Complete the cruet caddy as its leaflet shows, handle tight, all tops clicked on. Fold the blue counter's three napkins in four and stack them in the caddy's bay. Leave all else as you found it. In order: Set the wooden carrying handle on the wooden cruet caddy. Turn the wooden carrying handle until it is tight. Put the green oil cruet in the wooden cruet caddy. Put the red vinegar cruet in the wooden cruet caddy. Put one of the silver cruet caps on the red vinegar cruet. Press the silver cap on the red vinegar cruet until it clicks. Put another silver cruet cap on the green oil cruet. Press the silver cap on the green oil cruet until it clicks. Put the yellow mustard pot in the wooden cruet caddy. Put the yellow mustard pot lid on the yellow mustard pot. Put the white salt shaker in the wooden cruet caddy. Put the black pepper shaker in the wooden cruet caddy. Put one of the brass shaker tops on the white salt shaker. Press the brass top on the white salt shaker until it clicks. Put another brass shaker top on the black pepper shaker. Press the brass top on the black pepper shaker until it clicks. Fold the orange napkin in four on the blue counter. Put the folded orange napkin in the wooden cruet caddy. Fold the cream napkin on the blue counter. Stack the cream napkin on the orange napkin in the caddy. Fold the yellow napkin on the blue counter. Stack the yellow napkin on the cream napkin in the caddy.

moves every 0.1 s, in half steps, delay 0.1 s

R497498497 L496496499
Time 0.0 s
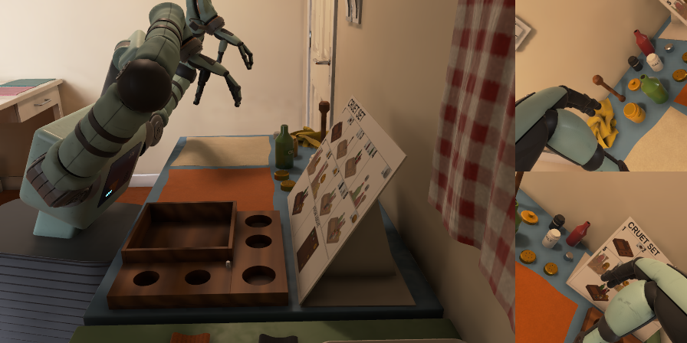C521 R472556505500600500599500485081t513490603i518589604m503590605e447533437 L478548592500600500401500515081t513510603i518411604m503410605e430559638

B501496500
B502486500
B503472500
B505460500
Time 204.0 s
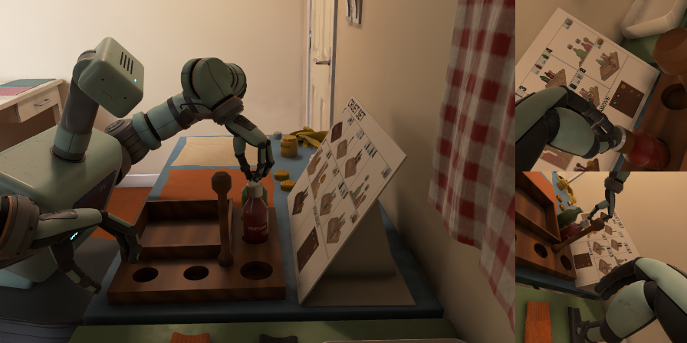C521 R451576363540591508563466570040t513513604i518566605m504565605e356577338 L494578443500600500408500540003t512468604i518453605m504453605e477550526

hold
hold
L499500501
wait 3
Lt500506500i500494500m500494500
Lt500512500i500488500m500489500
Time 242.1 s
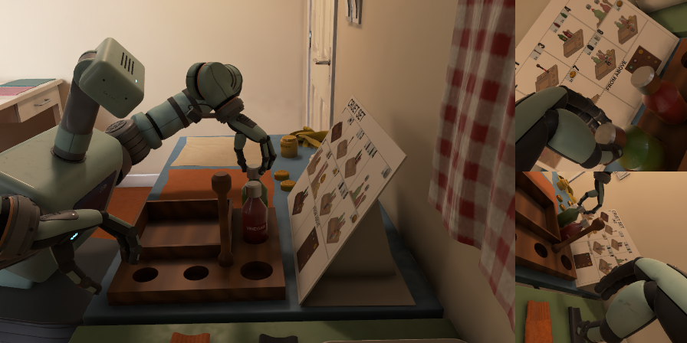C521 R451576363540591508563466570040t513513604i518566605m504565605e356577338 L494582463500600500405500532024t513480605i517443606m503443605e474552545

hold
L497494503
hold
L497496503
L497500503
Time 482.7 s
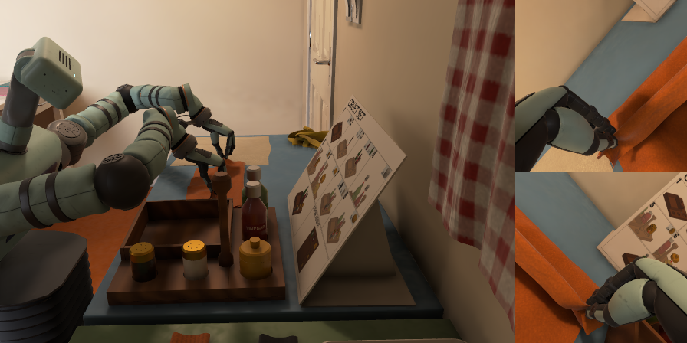C521 R468607492508600500600492501000t512533605i518542605m504541605e438568417 L470607553507600500400507499000t513468605i518459605m504460605e388572603

R472506498 L472506500501500504500
R475510497499500504500 L476510499500500506500
R482514499500500506500 L483512497500500506500
R490516499501500507500 L490516499500500506500
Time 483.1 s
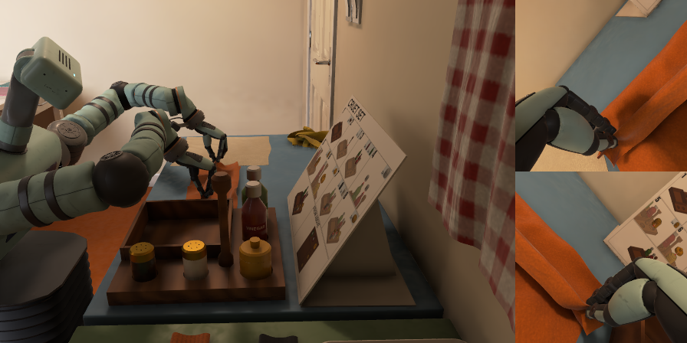C521 R463610492505600500600495501000t512533605i518542605m504541605e438568417 L465610553504600500400504499000t513468605i518459605m504460605e385571604

R494516497501500507500 L496516499499500507500
R497512497500500506500 L499512499500500506500
R499506499 L497506500
hold
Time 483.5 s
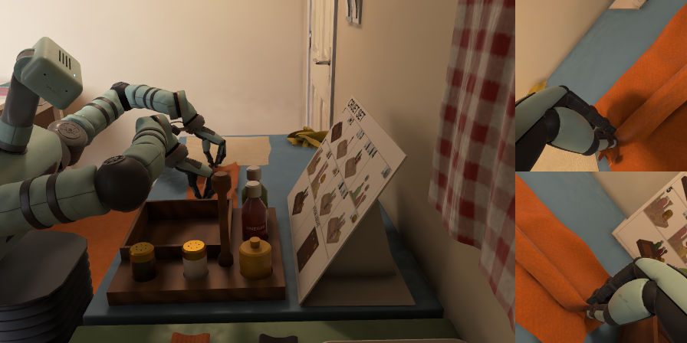C521 R462614492500600500600500501000t512533605i518542605m504542605e439570417 L464613553500600500400500499000t513468605i518459605m504460605e385572604

L499496499
hold
Lt503476490i498515493
R497498497t502513494i499494497m499500498 L496498499t502485494i499507497m500499499
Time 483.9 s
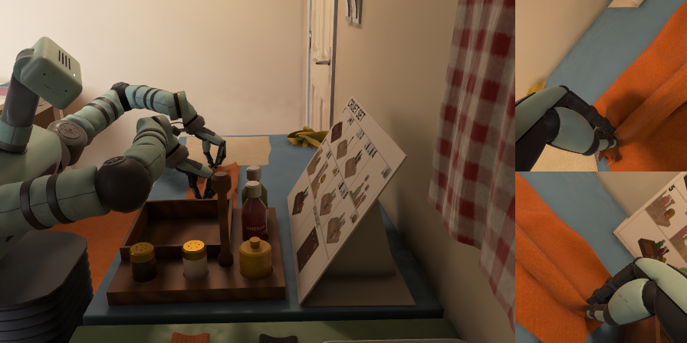C521 R462614492500600500600500501000t512533605i518542605m504542605e439570417 L464614553500600500400500499000t513468605i518459605m504460605e385572604

R494500497t501495499i500510500m499513500 Lt501503499i500490501m499486501
Rt501482500i500521500m499517500 L496500499t500516499i500479501m499476501
R496498499t501479500i500523499m500521500 L496500499t501520499i499476499m500479500
R496500499t500483500i500516500m500514500 L494500500t500517500
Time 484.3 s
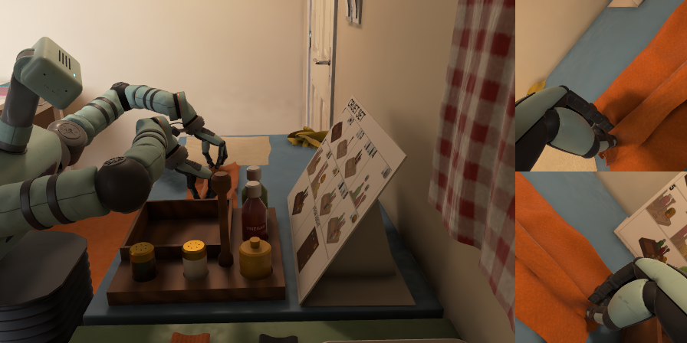C521 R461614492500600500600500501016t513525605i518554606m503554605e439570417 L464614553500600500400500500017t513474605i518447606m503444606e385572604

R494500497t500493500 Lt500508500i500492499
Ri500501500 L496498499i500498500
hold
hold
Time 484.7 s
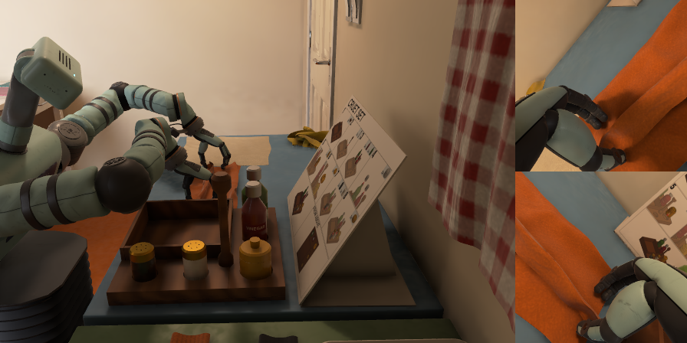C521 R461615492500600500600500501038t513514605i518565605m503565605e439570416 L463615553500600500400500500039t513487605i517435605m504436605e384571604

hold
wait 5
R499484499500498500500 L499484499500502500500
R497472500500496500500 L497470497500506500500
R496462499500492500500 L499460496500510500500
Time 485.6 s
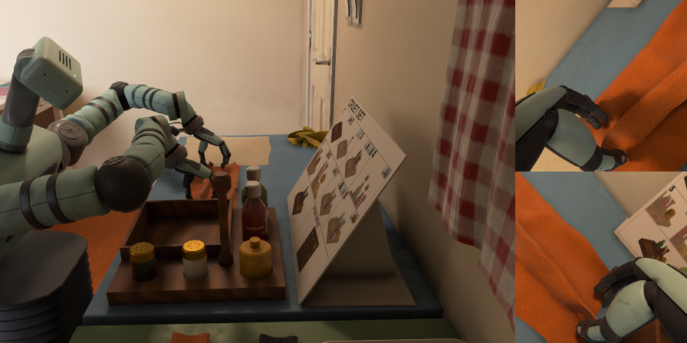C521 R461612492500600500600500502038t513514605i518564605m503565605e438569416 L463612553500600500400500502039t513487605i517435605m504436605e384571604

R496456501500488500500 L501456496500512500500
R496462504500482500500 L504464493500516500500
R496474507500478500500 L506474489500522500500
R494482509500478500500 L507480487500524500500
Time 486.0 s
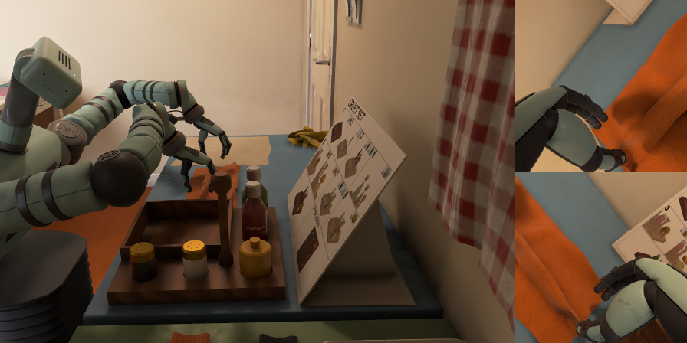C521 R460605493500600500599500515038t513514605i518564605m503565605e438567415 L464605551500600500401500514039t513487605i517435605m504436605e385570604

R493484510500478500500 L510482487500522500500
R493484510501476499500 L510484487500522500500
R493484510501476499500 L507484487500524500500
R493484510500478500500 L505484486500524500500
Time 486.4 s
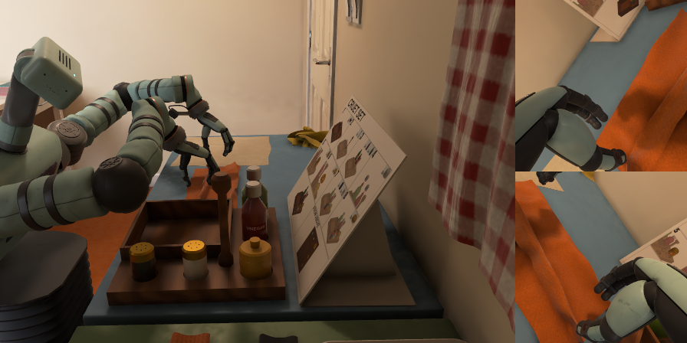C521 R459602496500600500594500533038t513514605i518564605m503565605e438570414 L466602549499600500405499532039t513487605i517435605m504436605e388572603

R493484510501478501500 L507482487500522500500
R493484510501476501500 L507484487500522500500
R493486510500476500500e503524503 L507486487500524500500
R493486507500480500500e503522503 L507486490499520499500
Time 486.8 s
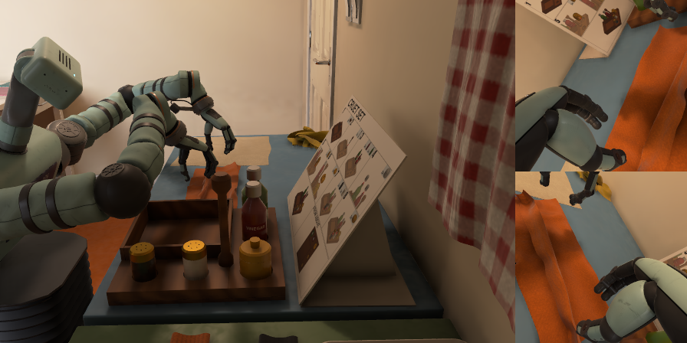C521 R458599499500600500587500549038t513514605i518564605m503565605e439573414 L468599546499600500413499549039t513487605i517435605m504436605e392574602

R494488506500484500500 L506486491500516497500
R496492504500488500500 L503490491501512499500
R496492501501492499500 L501492493500508500500
L499494496
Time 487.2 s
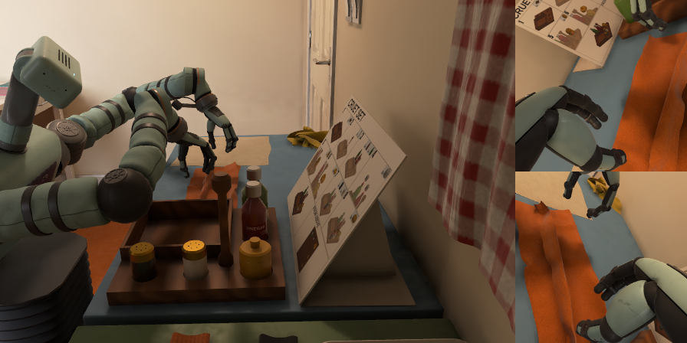C521 R458598500500600500582500557038t513514605i518564605m503565605e439574415 L470597545500600500418500557039t513487605i517435605m504436605e395575601

R497496497500500500500
hold
hold
L492500500503498503500
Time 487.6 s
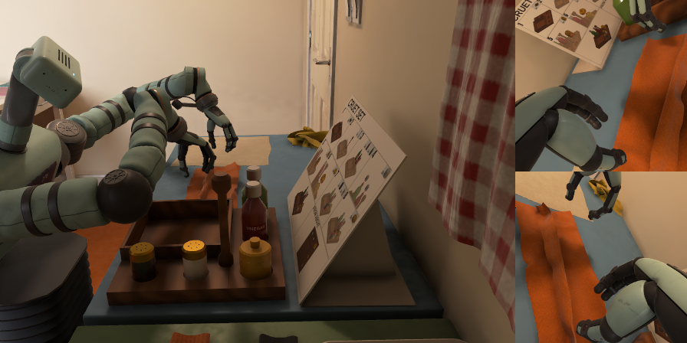C521 R458597500500600500582500558038t513514605i518564605m503565605e439574414 L470597545500600500418500557039t513487605i517435605m504436605e395575601

L484504502503494506500
R496500499500502503500 L476510505504490507500
R494504497497506506500 L468514507507488510500
R493510496494512509500 L465514507507486513500
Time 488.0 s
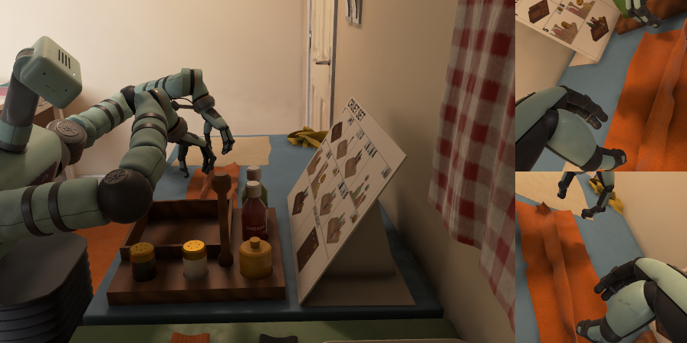C521 R457598500498600499583502556038t513514605i518564605m503565605e439574415 L465600546494600503414493551039t513487605i517435605m504436605e392573602

R491516494493514513500 L462516508507484515500
R491518494492516514500 L462518508507484515500
R491518494492516514500 L463518509507486513500
R490520496493516513500 L469524506507488510500
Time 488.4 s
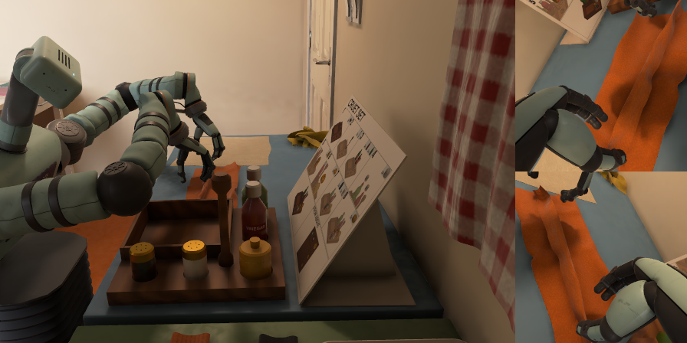C521 R456603499487599494588515545038t513514605i518564605m503565605e439571417 L457605549483598507410482540039t513487605i517435605m504436605e388571603

R490524496493516513500 L477530503504492507500
R493530496496510510500 L487532499501496504500
R494534497499504504500 L493528499
R494532497499502501500 L497520497
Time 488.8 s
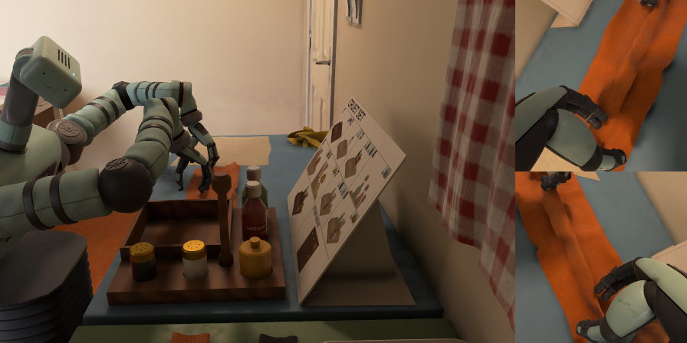C521 R454610498479597492590522537038t513514605i518564605m503565605e439573419 L453612549479597508409478536039t513487605i517435605m504436605e387571603

R494524497 L499512499
R497516497 L494506500
R497510497 L492502500
R490504499 L487498499
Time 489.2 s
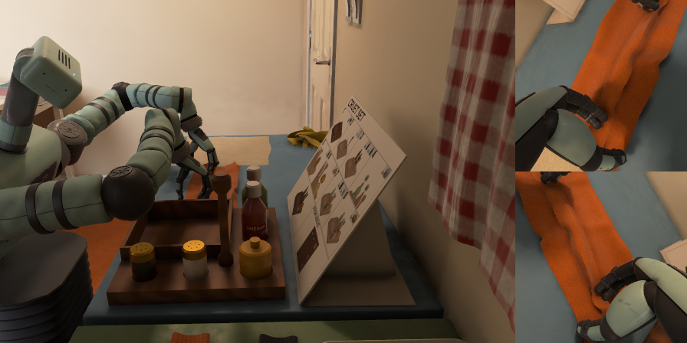C521 R454615498479597491590523537038t513514605i518564605m503565605e439575419 L453615549479597508409478536039t513487605i517435605m504436605e386571604

R484500499 L483498497i500501500
R482500499 L482498499
R482500499i500501501 L483498500
R482500499m500500501 L483498500i501500501
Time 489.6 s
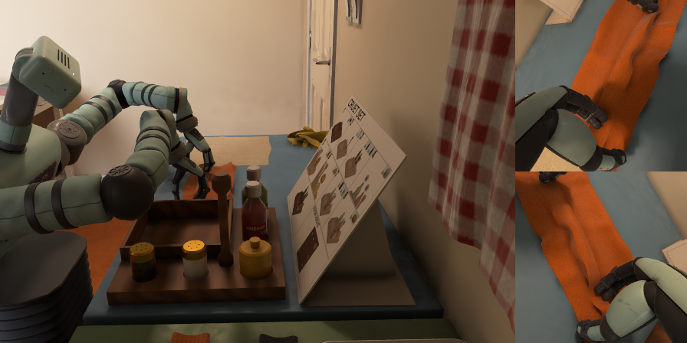C521 R450615498480598491590522537038t513514605i518564605m503565605e439574418 L449615549479598508409478536039t513487605i517436605m504436605e382569604

R482500499e501510501 L483498500
R486500497
hold
hold
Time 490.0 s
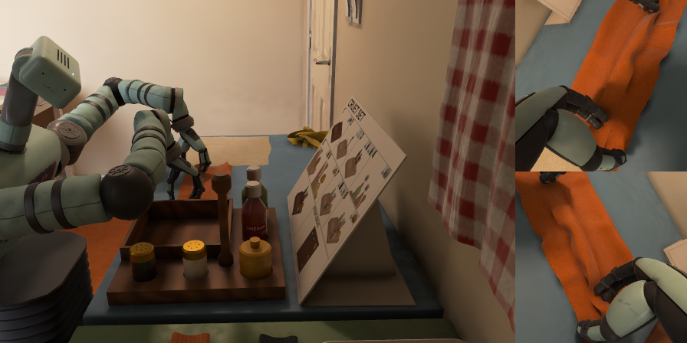C521 R448615498480598491590522537038t513514605i518564606m503564605e439575418 L448614549480598508409478536038t513487605i518436606m504436605e380568604

R499494499501502499500 L497492500500498500500
R497486497501506496500 L497486500499494496500i500499500
R497480497503508494500 L497480497499494493500
R496478499503506494500 L496478499499494493500
R497484497501504496500 L497484500
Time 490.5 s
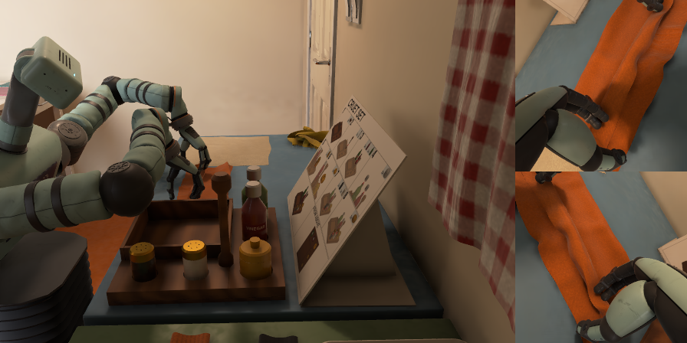C521 R448612498483598494592518533038t513514605i518565606m503565606e439571418 L447612549483598506407481533039t513487605i518435606m504436605e378566604

hold
hold
R499498499
Rt500503500i500496500m500496500 L499496499499498499500t500497500i499504499m500502500
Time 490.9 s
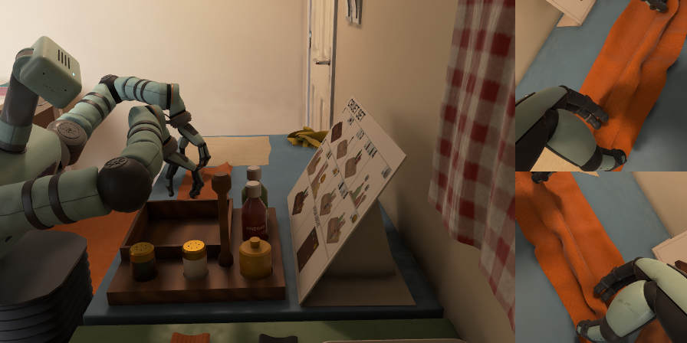C521 R448611498484598494593517532038t513514605i518565606m503565606e439571418 L447611550483598506407482532039t513487605i518435606m504436605e378566604

R500492497501504496500t500506500i500493500m500494500 L499490499499494496500t500495500i499507499m500504500
R501488496501510493500 L500488500499490493500t500495500i500506500m500504500
R504488493501512493500t500505500i500495500m500495500 L504490501499488493500t500495500i500504500m500504500
R507492493501512493500t500503499i500496499m500498499 L506492503500488492500t500496500i500503500m500504500
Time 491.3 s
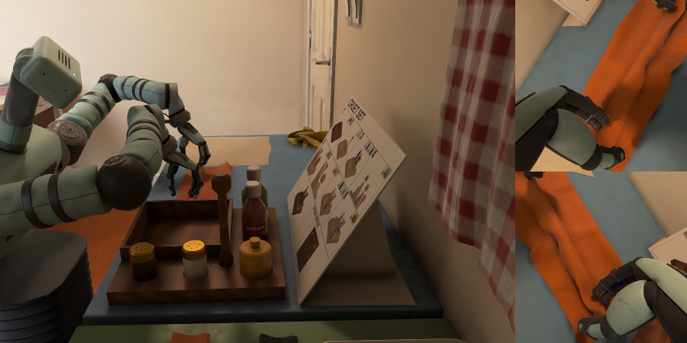C521 R449610498487599496595514528028t513519605i518559606m503559606e438568418 L448610550487599504405486527030t513482605i518441605m504439605e376564604

R508496494503514491500t501509498i500493498m500496499 L509496503500486492500t500498500i500501500m499500500
R508496494503514491500t500502499i500498499m500498499 L509496503499486493500t500492498i500506499m500502500
R508496494501514493500t500507499i500496499m500497499 L507496501499488493500t500498499i500501500m499500500
R507496493501514493500t499497501i500503501m500501500 L506494503500486492500t500491498i500505499m500503499
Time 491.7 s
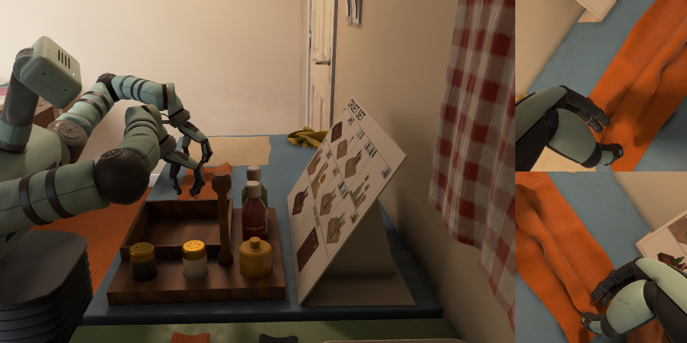C521 R451610497492600498598508518018t513524603i518554604m503556605e438566418 L451609551492600502402492517022t513477604i518445605m503441605e376564604

R507496493500514492500 L506496503500486492500t500502501i500498501m500501501
R507494493500514492500 L507496501499486493500t500497500i500502500m500501500
R508496494501514493500 L506496503499486493500t500504501i500497500
R508496494501512493500 L506496503500488492500i500498500
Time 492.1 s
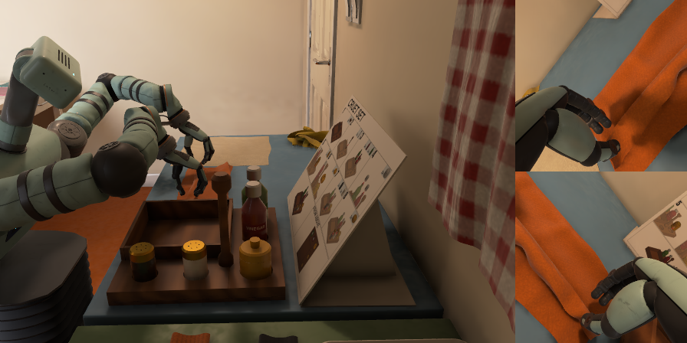C521 R454609496498600499600502507022t512522604i518556605m503557605e437563419 L453609551498600500400498506018t513475604i518446605m503443605e376564604

R506496494501508493500 L504496501500490494500
R501496496501506496500 L503496500500494497500
L501496499500498497500
hold
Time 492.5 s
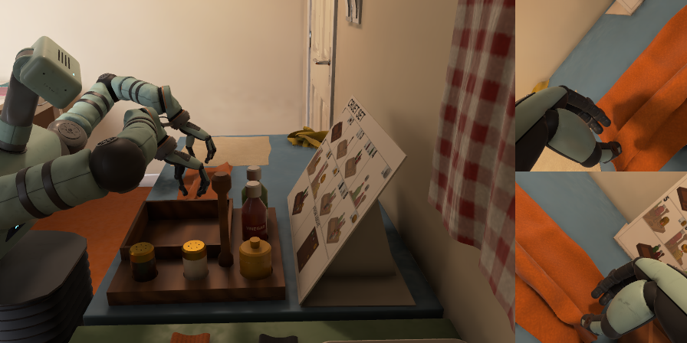C521 R455609495501600500600499501022t512522604i518556605m503557605e436562420 L454609552501600500400501500022t513477604i518444605m503443605e376564604

hold
R500504500 L497504500
R499512501 L496512499
R499520504 L497518497
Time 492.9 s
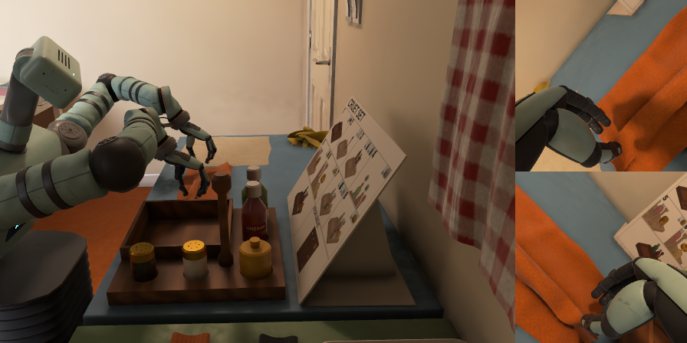C521 R455610495502600500600498501022t512522604i518556605m503557605e437563420 L454610552502600500400502500022t513478604i518443605m503443605e376564604

R499522504 L497520497
R499516501 L497518500
R497512500 L497512500
R497508500 L497508497
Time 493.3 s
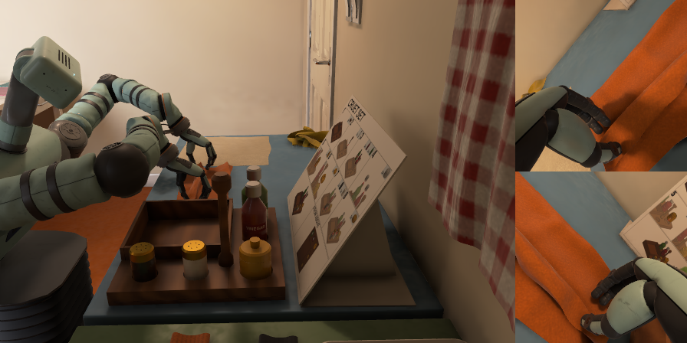C521 R456615496501600500600499501022t512522604i518556605m503557605e437566421 L454615552502600500400502500022t513478604i518443605m503443605e376565604

R499506499 L499504499
R499502499 L499500499
hold
Rt501500500
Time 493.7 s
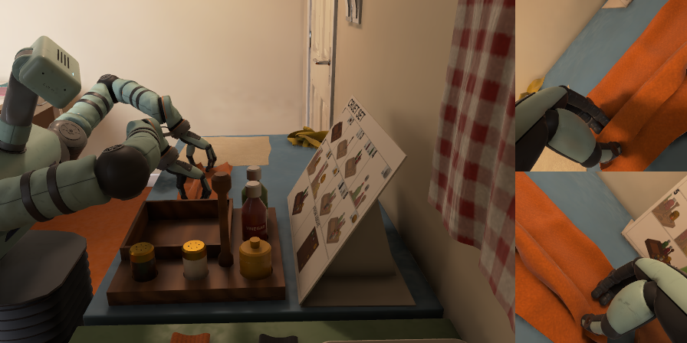C521 R455616496501600500600499501022t512522604i518556605m503557605e438566421 L454616552502600500400502500022t513477604i518443605m503443605e376565605

hold
Rt501497500i500503500m500503500 Lt500505500i500496500m500497500
R496500499t501490500i500509500m500508500 L497500500t500512501i500490500m500491501
R493500499t501484500i500512500m500511500 L494500500t500516501i500486500m500490501
R493500499t501483500 L490500499t500517500i500486499m500491500
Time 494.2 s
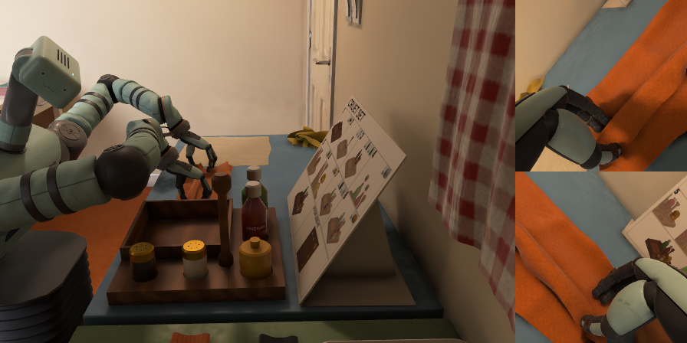C521 R455616496501600500600499501034t513517604i518563605m503563605e437566422 L453616552502600500400502500034t513482604i518435605m503437605e376565604

R491500497t501485500 L490500499t500515500i500494500m501493500
R490500499t501490500e501508504 L492500500t501512499i500501500
R492500500e503512503 L493500499500498500500m501497500
R493500499t500499500i500499500 L491500497t501494500i500504500m500501500
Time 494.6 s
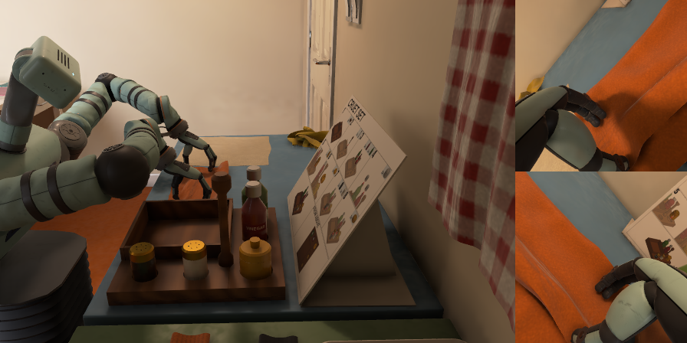C521 R454616497501600500600499501052t513504604i518568605m503568605e438566422 L452616552501600500400501499051t513495604i518431605m504431605e375564604

R491500497t500512500i500494500m500497500 L491500497500500500500t501483499i500507499m500505499
Rt500521499i500489499m500495500 Lt502475497i500512499m500507499
Rt501524497i500487498m500493499 L497500500t502477497m500507499
Rt501517497m500493499 Lt501487498m500506500
